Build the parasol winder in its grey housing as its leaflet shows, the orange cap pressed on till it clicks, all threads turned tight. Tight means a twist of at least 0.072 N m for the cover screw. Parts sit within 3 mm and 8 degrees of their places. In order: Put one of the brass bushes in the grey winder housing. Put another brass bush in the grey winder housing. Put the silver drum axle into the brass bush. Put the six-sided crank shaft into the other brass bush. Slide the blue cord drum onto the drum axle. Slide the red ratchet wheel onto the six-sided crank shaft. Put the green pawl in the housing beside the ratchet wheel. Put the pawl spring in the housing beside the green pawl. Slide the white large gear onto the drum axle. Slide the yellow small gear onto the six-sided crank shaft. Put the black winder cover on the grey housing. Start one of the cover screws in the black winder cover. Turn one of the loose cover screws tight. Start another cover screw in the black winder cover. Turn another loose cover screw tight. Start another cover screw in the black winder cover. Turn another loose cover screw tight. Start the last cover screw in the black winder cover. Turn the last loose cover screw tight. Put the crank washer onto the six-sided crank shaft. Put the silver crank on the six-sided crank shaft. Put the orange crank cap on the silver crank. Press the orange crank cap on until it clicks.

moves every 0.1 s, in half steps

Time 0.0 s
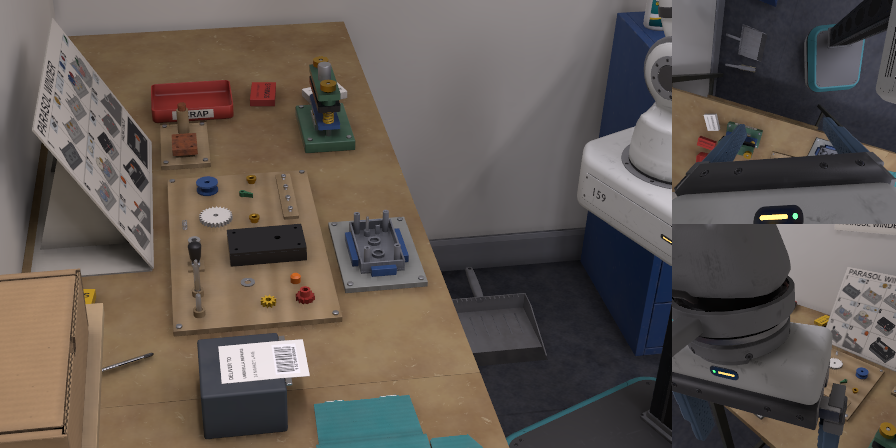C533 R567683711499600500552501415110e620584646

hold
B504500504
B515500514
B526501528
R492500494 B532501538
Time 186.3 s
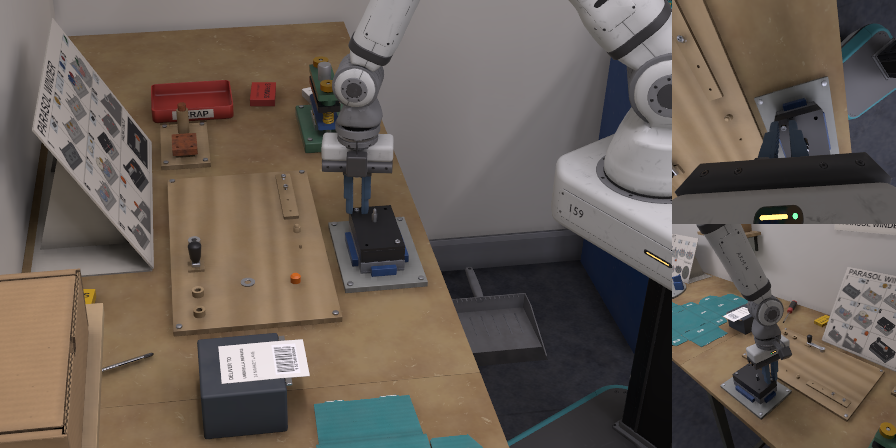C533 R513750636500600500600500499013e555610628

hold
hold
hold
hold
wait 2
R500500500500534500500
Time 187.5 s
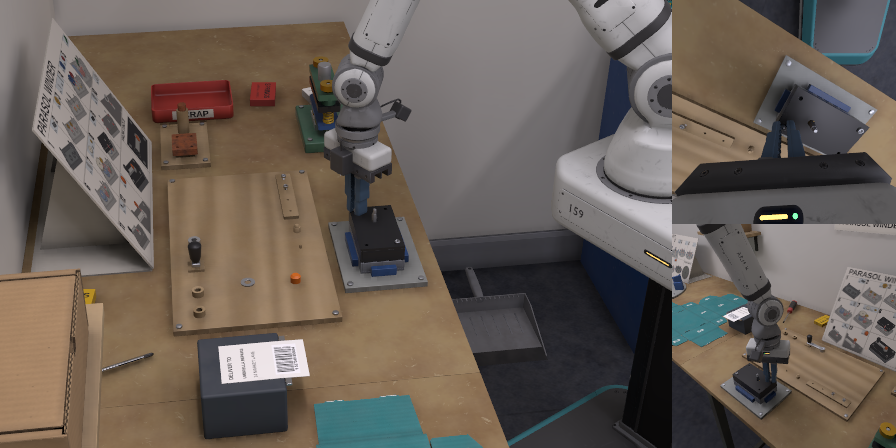C533 R513750636500600500559500419008e555610628

R500500500500610500500
R500500500500612500500
R500500500500612500500
R500500500500612500500
R500500500502612499500
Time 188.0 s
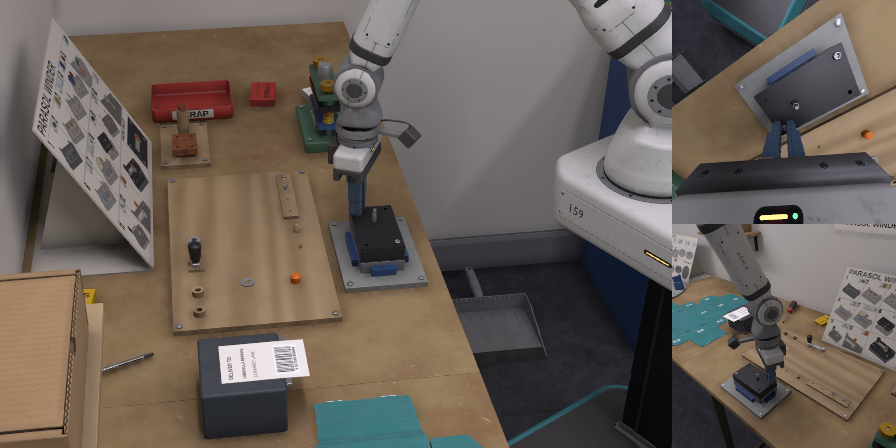C533 R513750635500600500460500408008e555610628

R500500500502610499500
R500500500500610500500
R500500500500612500500
R500500500500612500500
R500500500501612502500
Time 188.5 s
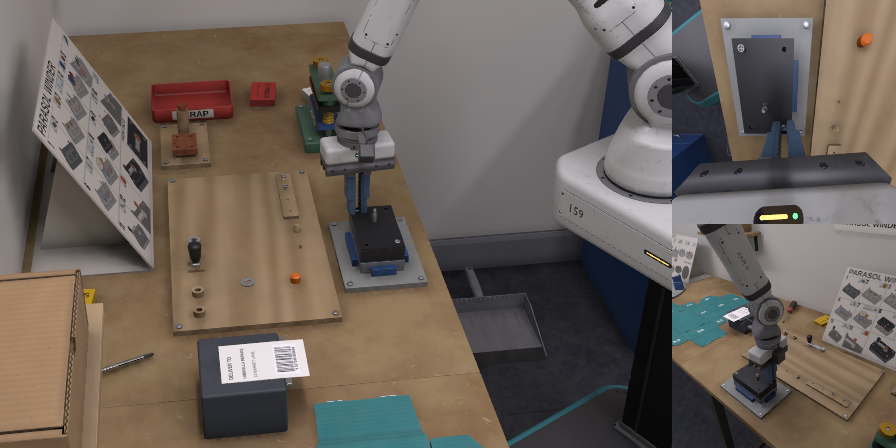C533 R513750635500600500401500487008e555610628

R501500502500612500500
R500500500500612500500
R500500500502612499500
R500500500502612499500
R500502500500612500500
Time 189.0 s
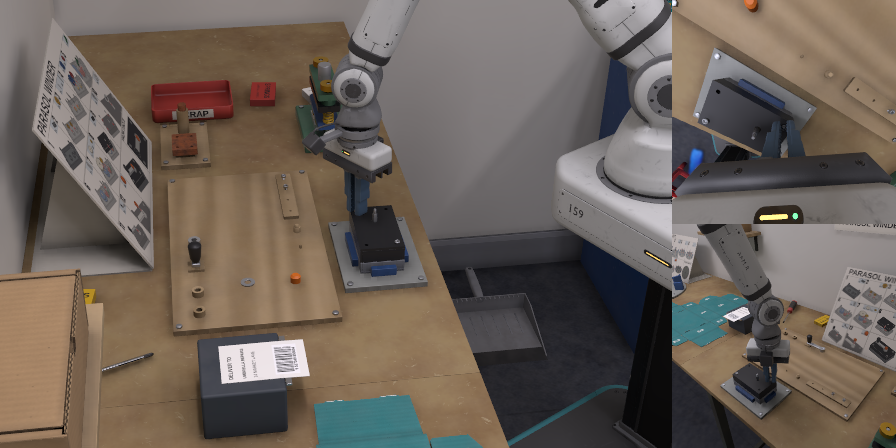C533 R513750635500600500438500579008e555610628

R500502500501608502500
R500502500502590499500
R500500500502568499510
R500500500500538500506
hold
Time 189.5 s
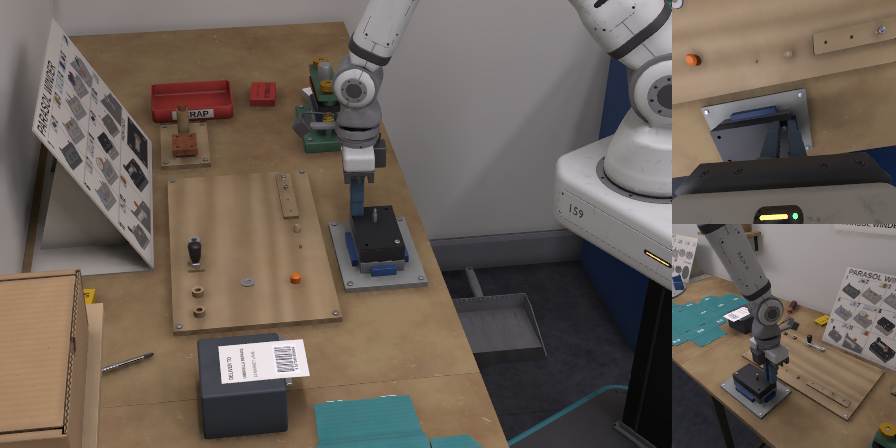C533 R513750635500600500495500600014e555610628

R500502500500502500500
hold
hold
R501490502500488500507
R498478504500472500500
R490470510500446500500
